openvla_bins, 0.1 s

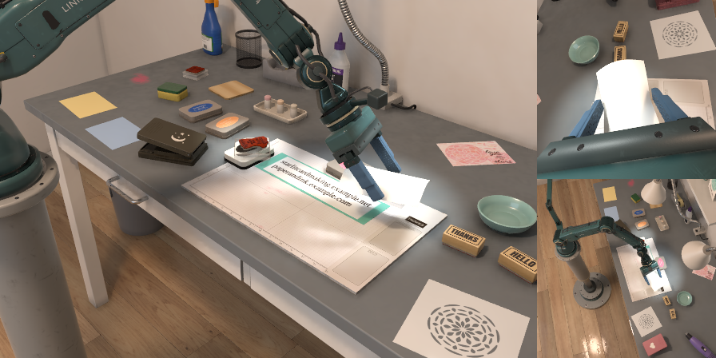R 200 2 915, 57 81 14, -48 47 -74, 84. Camera 582, 0 -85 -53

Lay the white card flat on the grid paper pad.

116 135 120 128 136 134 195
